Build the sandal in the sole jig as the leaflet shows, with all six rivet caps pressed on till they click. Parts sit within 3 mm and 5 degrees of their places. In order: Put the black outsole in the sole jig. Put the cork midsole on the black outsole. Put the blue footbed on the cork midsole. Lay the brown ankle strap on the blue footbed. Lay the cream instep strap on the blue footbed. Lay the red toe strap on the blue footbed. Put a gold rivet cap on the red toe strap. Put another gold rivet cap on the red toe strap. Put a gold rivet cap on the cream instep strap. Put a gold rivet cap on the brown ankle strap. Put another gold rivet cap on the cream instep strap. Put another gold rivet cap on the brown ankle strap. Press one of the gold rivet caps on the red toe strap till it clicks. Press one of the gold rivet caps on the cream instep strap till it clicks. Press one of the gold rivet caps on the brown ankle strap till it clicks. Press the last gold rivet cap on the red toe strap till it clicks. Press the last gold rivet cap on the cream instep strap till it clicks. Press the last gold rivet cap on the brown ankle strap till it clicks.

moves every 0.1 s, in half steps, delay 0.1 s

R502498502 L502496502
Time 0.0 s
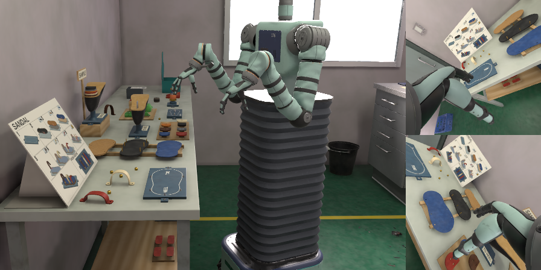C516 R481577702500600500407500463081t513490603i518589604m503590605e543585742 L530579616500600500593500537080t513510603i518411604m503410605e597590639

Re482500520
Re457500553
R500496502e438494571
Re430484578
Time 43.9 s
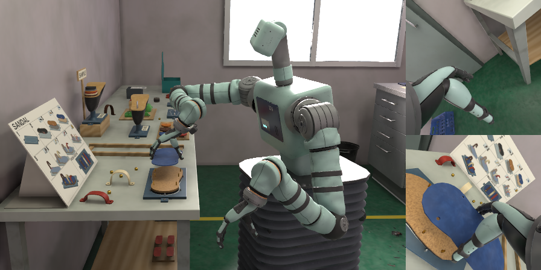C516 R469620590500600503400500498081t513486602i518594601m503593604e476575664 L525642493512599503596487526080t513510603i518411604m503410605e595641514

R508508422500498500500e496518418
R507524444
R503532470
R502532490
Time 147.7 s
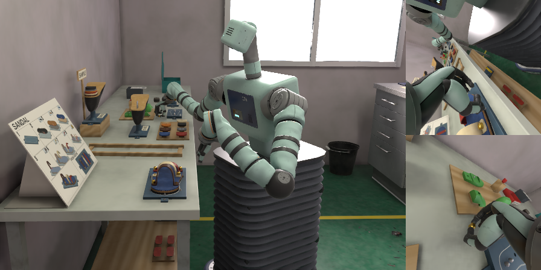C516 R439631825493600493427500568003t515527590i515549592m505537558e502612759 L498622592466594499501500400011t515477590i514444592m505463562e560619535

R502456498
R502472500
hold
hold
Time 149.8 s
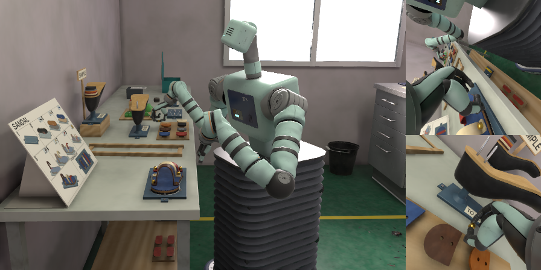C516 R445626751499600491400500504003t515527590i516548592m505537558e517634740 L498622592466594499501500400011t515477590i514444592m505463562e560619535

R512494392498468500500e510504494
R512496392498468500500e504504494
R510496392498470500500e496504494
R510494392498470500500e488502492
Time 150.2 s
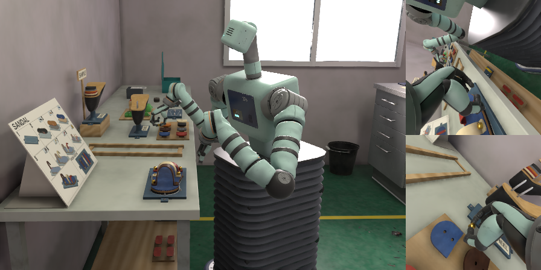C516 R447625724502600492402500478003t515527590i516548592m505537558e518635738 L498622592466594499501500400011t515477590i514444592m505463562e560619535

R512494392498470498500e480502490
R512496396498470498500e474504489
R508494400498472500500e479476534
R506492416496478502500e493394630
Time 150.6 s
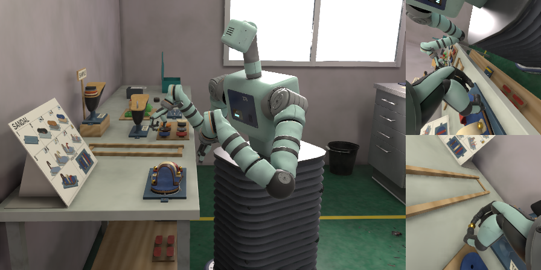C516 R449625704504600492408501460003t515527590i516548592m505537558e514633740 L498622592466594500501500400011t515477590i514444592m505463562e560619535

R507494436496482500500e486316676
R509498444496482500500e455266643
R509498438498482500500e426282578
R510498416496476500500e396320512
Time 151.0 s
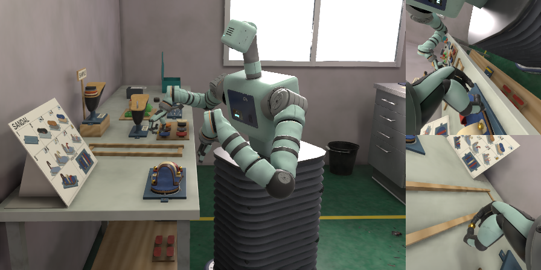C516 R450625691505600493414501448003t515527590i516548592m505537558e504589770 L498621592466594499501500400011t515477590i514444592m505463562e560619535

R512496398496472500500e377358471
R512496402498472500500e383392446
R506494420498478500500e417486452 Le500500502
R506492424498478500500e435578457
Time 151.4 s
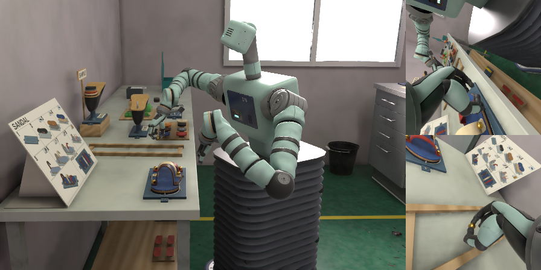C516 R452625668507600494427501432003t515527590i516548592m505537558e481569761 L498622592466594499501500400011t515477590i514444592m505463562e560619535

R512494408496474500500e427608436
R512494396498470500500e420598414
R510494390500470500500
R512494390500470500500
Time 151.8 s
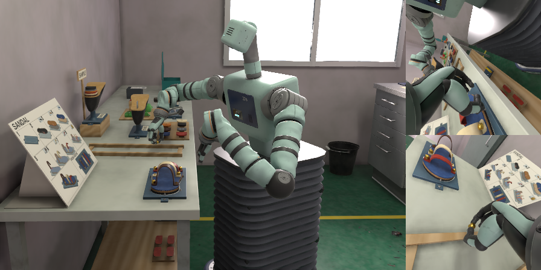C516 R454625649509599495442501419003t515527590i516548592m505537558e464590744 L498622592466594499501500400011t515477590i514444592m505463562e560619535

R512492392498470502500
R512492394498470502500
R512492394498470500500
R510494394498472500500
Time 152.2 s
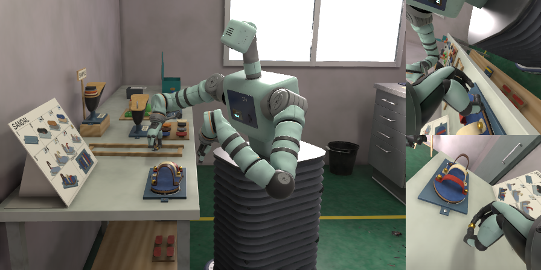C516 R456624625509600498463501407003t515527590i516548592m505537558e453598719 L498622592466594499501500400011t515477590i514444592m505463562e560619535

R508494394498472500500e484522390
R508494394496472500500e492518390
R508494394496472500500e498510394
R508496398498472500500e506502396
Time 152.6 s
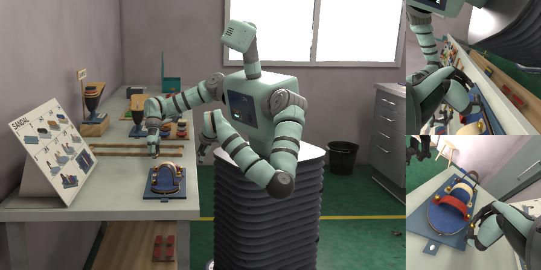C516 R458624601510600500484501401003t515527590i516548592m505537558e450601694 L498622592466594499501500400011t515477590i514444592m505463562e560619535

R508498404498474500500e512500404
R506506420496480500500
R501522454496490500500
R500526484496496500500
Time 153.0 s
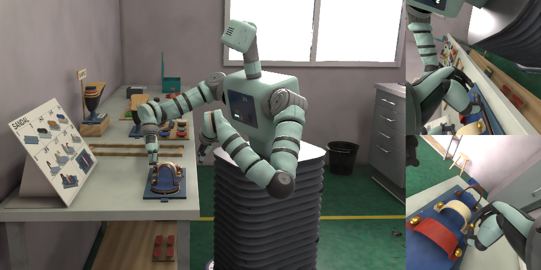C516 R460626583510599501501501400003t515527590i516548592m505537558e453601677 L498622592466594500501500400011t515477590i514444592m505463562e560619535

R498516498
hold
hold
hold
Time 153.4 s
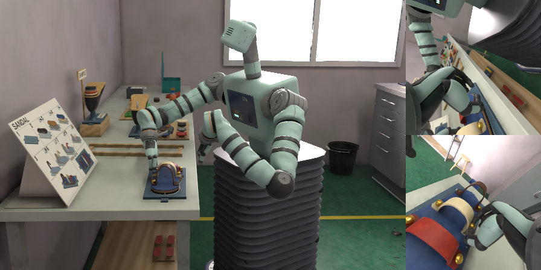C516 R459629583510600500501500400003t515527590i516548592m505537558e454603677 L498622592466594500501500400011t515477590i514444592m505463562e560619535

hold
hold
hold
R500496504
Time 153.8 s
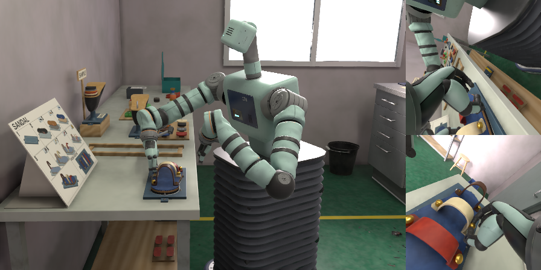C516 R459629583510600500501500400003t515527590i516548592m505537558e454603677 L498622592466594500501500400011t515477590i514444592m505463562e560619535

R498496504
hold
hold
R500502504
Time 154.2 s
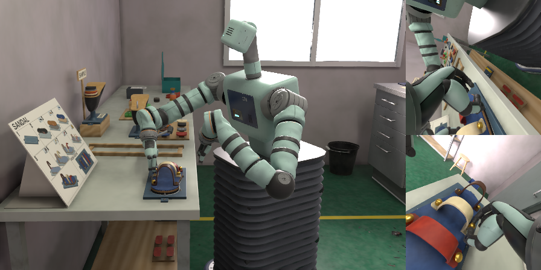C516 R459629583510600500501500400003t515527590i516548592m505537558e454603678 L498622592466594500501500400011t515477590i514444592m505463562e560619535

R498508504502500500500
R498510502
R500510502
hold
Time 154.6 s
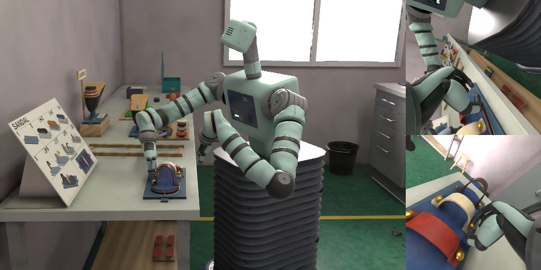C516 R458632583510599501501501400003t515527590i516548592m505537558e454603678 L498622592466594500501500400011t515477590i514444592m505463562e560619535

R502500502t500502500
Rt500501500i500499500
Rt500499500i500501500
Rt500498500i500501500
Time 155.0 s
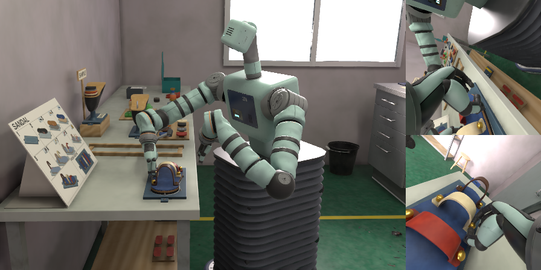C516 R458632583510599501501501400003t515527590i516549592m505537558e454604678 L498622592466594500501500400011t515477590i514444592m505463562e560619535

Rt500497500i500502500
Rt500497500i500503500
Rt499495500i499507499m500500501
Rt500498500m500500503
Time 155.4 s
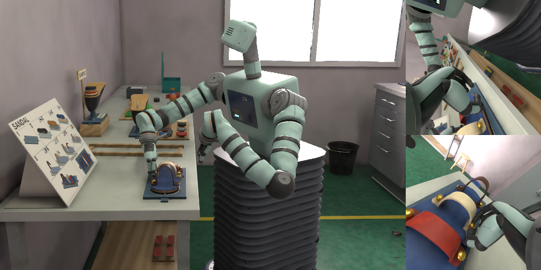C516 R458632583510599501501501400010t514522590i515554592m505537558e454604678 L498622592466594500501500400011t515477590i514444592m505463562e560619535

Ri499504500
Rm500500503
Rm500500502
hold
Rm500500501
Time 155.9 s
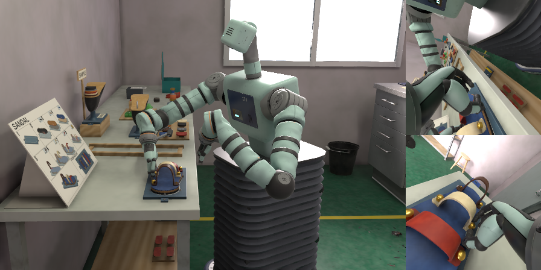C516 R458632583510599501501501400011t515522590i515557592m505536562e454604678 L498622592466594500501500400011t515477590i514444592m505463562e560619535

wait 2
R498476502 L502476502
R496456504 L502456502
R492446512 L500452502
R485442524 L500458502
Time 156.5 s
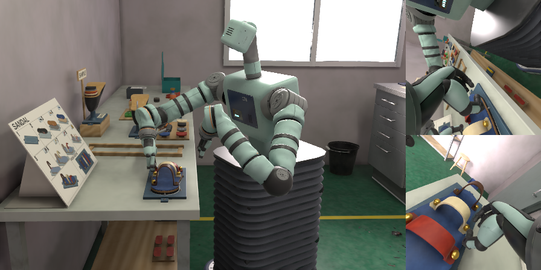C516 R457623585510600501501501400011t515522590i515557592m505537562e452599678 L498614592466594499501500400011t515477590i514444592m505463562e556613532

R475438545 L500474502
R467440565
R464442575 L502496502
R462442577500500500500 L502496502
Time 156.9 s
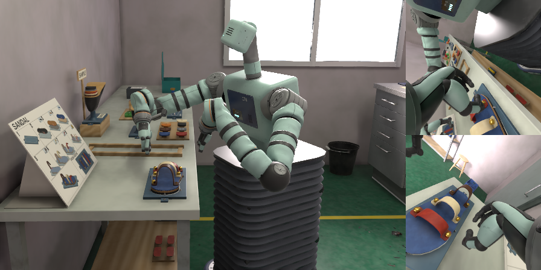C516 R450612597510600500501500400011t515522590i515557592m505537562e447592689 L498612592466594500501500400011t515477590i514444592m505463562e555611530

R462442575e489472558
R462442575
R462442577
R462440577
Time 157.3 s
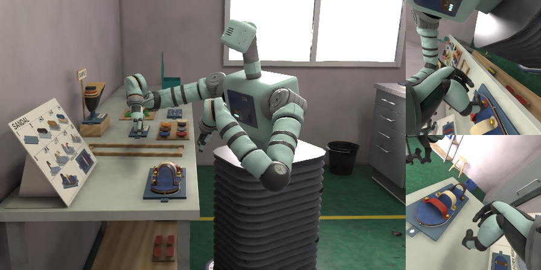C516 R442600613510600500501500400011t515522590i515557592m505537562e445585703 L498612592466594500501500400011t515477590i514444592m505463562e555611530

R462442575
R462442575
R462442575
R462442575
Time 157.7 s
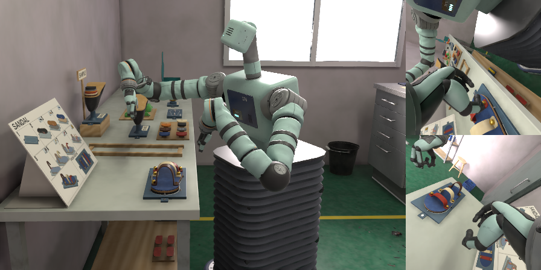C516 R433587630510600500501500400011t515522590i515557592m505537562e446576715 L498612592466594500501500400011t515477590i514444592m505463562e555611530

R462442575e509470536
R462442575
R466446571
R469450565
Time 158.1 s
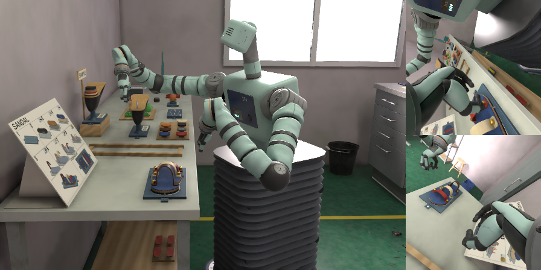C516 R423574648510599500501500400011t515522590i515557592m505537562e449568724 L498612592466594500501500400011t515477590i514444592m505463562e555611530

R475460551
R485472532
R494484516
hold
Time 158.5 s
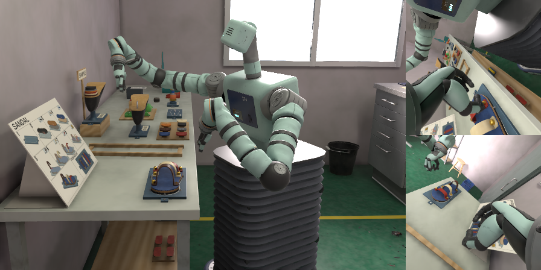C516 R420569654510599500501500400011t515522590i515557592m505537562e450564727 L498612592466594500501500400011t515477590i514444592m505463562e555611530

hold
R502498500
hold
B499496495
B497489485
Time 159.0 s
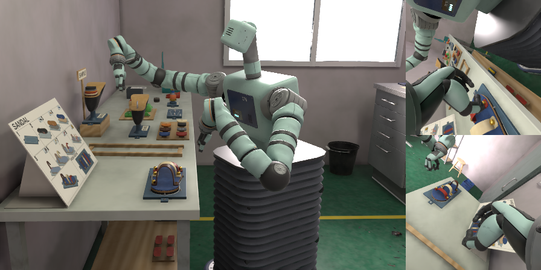C516 R420569655510600501500501400011t515522590i515557592m505537562e450564728 L498612592466594500500500400011t515477590i514444592m505463562e554611531

B496482475
B494475465
B491468455
B489462447
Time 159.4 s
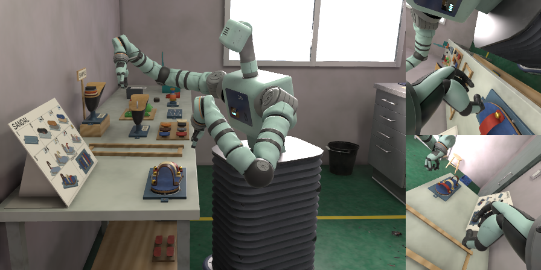C516 R418569687510599499488501401011t515522590i515557592m505537562e456564751 L488612615466594504488500401011t515477590i514444592m505463562e539611544

B488457440
B487453433
B485449428
B484447425
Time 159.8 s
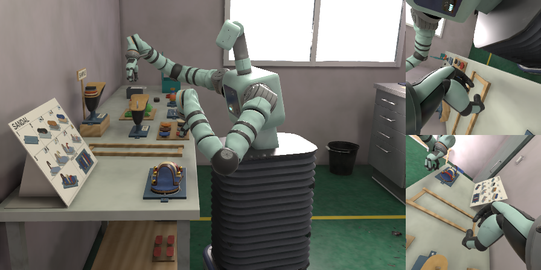C516 R423569732510599498470501405011t515522590i515557592m505537562e475564792 L478612649468594510470500405011t515477590i514444592m505463562e514611573

B484446423
B483445421
B483445423
B484447425
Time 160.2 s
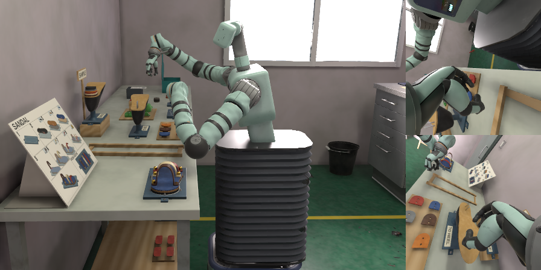C516 R443569790509599495448500415011t515522590i515557592m505537562e507564836 L476612696471594517448500414011t515477590i514444592m505463562e493611613

B485450429
B486453433
B488457440
B490463447
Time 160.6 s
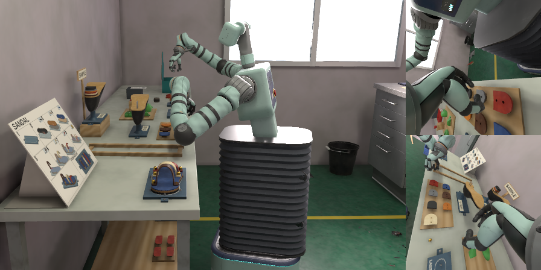C516 R470569835507599493432500427011t515522590i515557592m505537562e542564866 L484612736475594523432500427011t515477590i514444592m505463562e482611651

B492469456
B493475465
B495482475
B497490485
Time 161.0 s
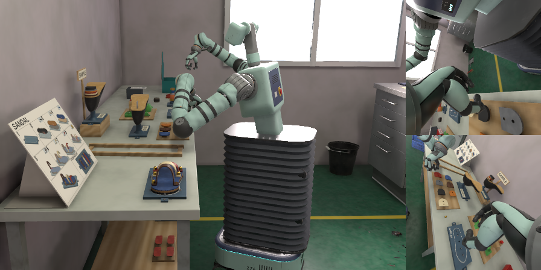C516 R490569857506600492423500436011t515522590i515557592m505537562e563564879 L492611758478594526424500435011t515477590i514444592m505463562e480611672

hold
hold
hold
hold
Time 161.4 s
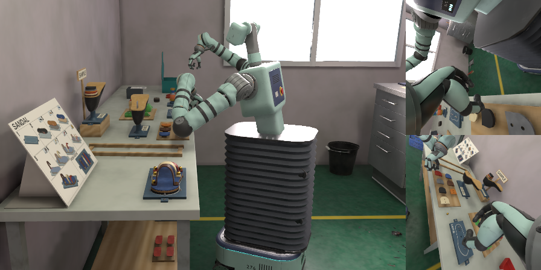C516 R490569857507600493423501436011t515522590i515557592m505537562e565564880 L491612757478594526423500436011t515477590i514444592m505463562e480611674

hold
hold
hold
hold
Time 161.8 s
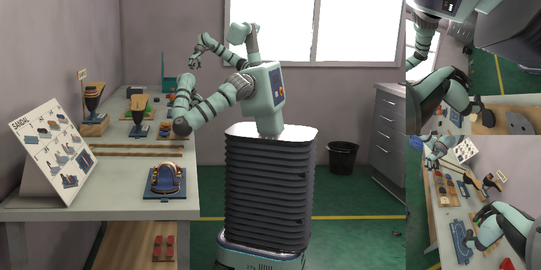C516 R490569858507600493423500436011t515522590i515557592m505537562e565564880 L492612758478594526423500436011t515477590i514444592m505463562e480611674

L500498500500492500500t500501500i500499500
L500498502500484500500t500502500i500498500
L502498506500476500500
L502498508500468500500
